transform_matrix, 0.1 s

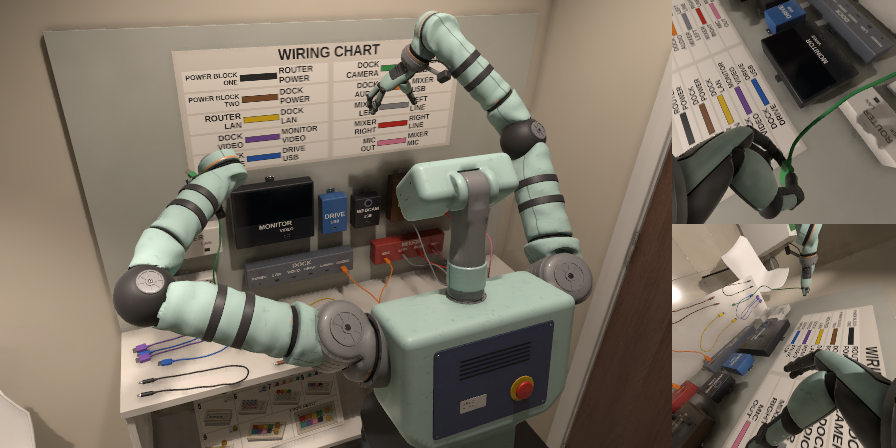R 534 -80 606, 44 -29 -85, 27 94 -19, 81, tips 13 -10 103, 18 89 104, 3 90 105. L 550 393 483, 66 65 -38, -71 71 0, 6, tips 16 -26 91, 15 -50 91, 5 -38 53. Base. Camera -505 451 921, 82 -31 -48, -35 -94 1
right matrix: -0.855 0.272 0.442 0.534 0.148 0.944 -0.294 -0.080 -0.497 -0.186 -0.847 0.606; gripper: 0.081; thumb: 0.013 -0.010 0.103; index: 0.018 0.089 0.104; middle: 0.003 0.090 0.105
left matrix: -0.265 -0.706 0.656 0.550 -0.270 0.708 0.653 0.393 -0.926 -0.004 -0.378 0.483; gripper: 0.006; thumb: 0.016 -0.026 0.091; index: 0.015 -0.050 0.091; middle: 0.005 -0.038 0.053
base: 0.000 0.000 0.000

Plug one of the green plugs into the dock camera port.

right matrix: -0.855 0.272 0.442 0.535 0.149 0.945 -0.293 -0.081 -0.497 -0.184 -0.848 0.606
left matrix: -0.282 -0.700 0.656 0.549 -0.277 0.714 0.643 0.374 -0.919 -0.001 -0.395 0.475; gripper: 0.000; thumb: 0.015 -0.037 0.086; index: 0.017 -0.039 0.085
